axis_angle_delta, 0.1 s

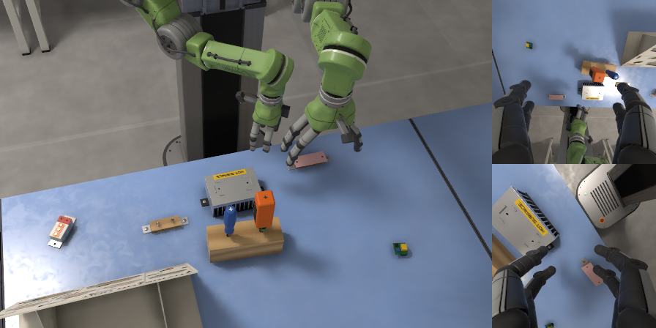R 362 10 145, -1 -1 -100, -82 57 0, 70, tips 18 -47 147, 18 39 147, -18 39 147, -18 -39 147. L 626 29 419, 0 0 -100, 0 -100 0, 126, tips 18 74 147, 18 -74 147, -18 -74 147, -18 74 147. Base. Camera 1252 -358 1319, -56 20 -81, 28 96 5

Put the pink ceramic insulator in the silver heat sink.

right position: 0.6 4.8 -1.9; rotation: 0.08 -0.01 1.00 13.5; gripper: 5.8; thumb: 0.0 0.9 0.0; index: 0.0 -0.5 0.0; middle: 0.0 -0.5 0.0; ring: 0.0 0.5 0.0
left position: 0.0 0.0 0.0; rotation: -1.00 0.00 0.00 0.1
base: 0.0 0.0 0.0
